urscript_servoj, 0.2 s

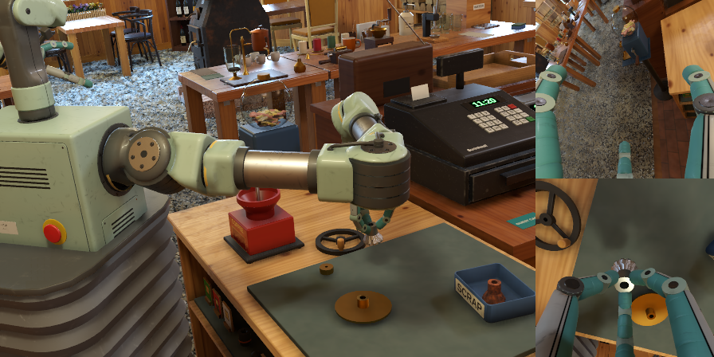R joints -33 87 35 118 -133 110 -48, 344 -505 1002, 8 -7 -99, -78 -62 -2, 17, tips 0 -17 146, 14 7 146, -15 9 146. L joints 96 68 -44 144 -130 104 -73, 419 237 1302, 82 -29 -50, -39 -91 -11, 142, tips 0 82 147, 71 -41 147, -71 -41 147. Torso joints 418. Base. Camera -832 -773 1590, 86 36 -36, 35 -93 -10
servoj([-0.5825, 1.5179, 0.6110, 2.0560, -2.3149, 1.9127, -0.8342]) # right
rq_move(224) # right
set_thumb([0.000, -0.017, 0.146]) # right
set_index([0.014, 0.007, 0.146]) # right
set_middle([-0.015, 0.009, 0.146]) # right
servoj([1.6786, 1.1808, -0.7647, 2.5100, -2.2723, 1.8192, -1.2676]) # left
rq_move(0) # left
set_thumb([0.000, 0.082, 0.147]) # left
set_index([0.071, -0.041, 0.147]) # left
set_middle([-0.071, -0.041, 0.147]) # left
set_torso([0.418])
set_base([0.000, 0.000, 0.0000])

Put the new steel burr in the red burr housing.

servoj([-0.5044, 1.5479, 0.6878, 2.2739, -2.4541, 2.0356, -0.6887]) # right
rq_move(251) # right
set_thumb([0.000, -0.005, 0.140]) # right
set_index([-0.002, -0.001, 0.137]) # right
set_middle([0.000, 0.000, 0.137]) # right
servoj([1.6774, 1.1812, -0.7651, 2.5093, -2.2727, 1.8180, -1.2680]) # left
set_base([0.000, 0.000, -0.0003])
